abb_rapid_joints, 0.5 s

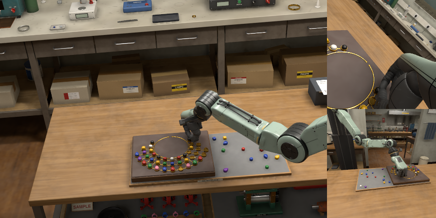R joints -25 39 59 -17 -65 29, 773 288 47, 0 0 -100, 100 -2 0, 0, tips 22 47 127, 26 61 129, 8 52 81, -13 49 72. Torso joints 699. Camera -637 890 1216, 78 -28 -56, -38 -92 -7
MoveAbsJ [-25.4,39.5,59.0,-17.1,-65.4,28.9], vmax, fine, tool0;
g_MoveTo 0.0;
Set_thumb [22.1,47.3,127.1];
Set_index [25.5,61.5,128.7];
Set_middle [8.3,51.9,81.4];
Set_ring [-13.1,48.8,71.8];
Set_torso [698.8];

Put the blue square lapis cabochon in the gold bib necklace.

MoveAbsJ [-21.3,34.8,66.7,-21.1,-70.9,36.1], vmax, fine, tool0;
g_MoveTo 7.7;
Set_thumb [22.1,37.2,129.1];
Set_index [23.5,75.4,130.3];
Set_middle [8.2,52.0,89.7];
Set_ring [-13.2,48.2,79.1];
